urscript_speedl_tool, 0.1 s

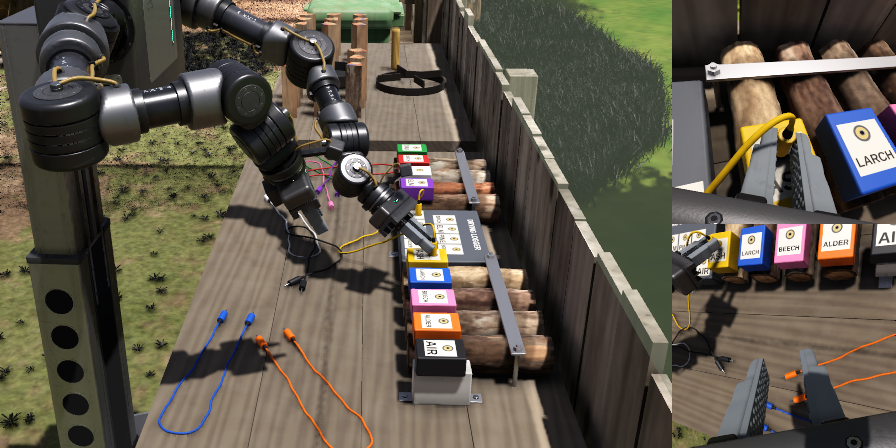R -32 558 1237, 36 85 39, 26 31 -91, 27. L 185 730 1496, 74 57 -36, -44 -1 -90, 13. Base. Camera 1701, 0 42 91, 100 0 0

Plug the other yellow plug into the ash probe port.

speedl(in_tool([0.000, 0.000, 0.000, 0.00, 0.00, 0.00]), a=5) # right
rq_move(193) # right
speedl(in_tool([0.032, -0.001, -0.023, 0.00, 0.00, 0.00]), a=5) # left
rq_move(255) # left
set_base([0.000, 0.000, 0.00])
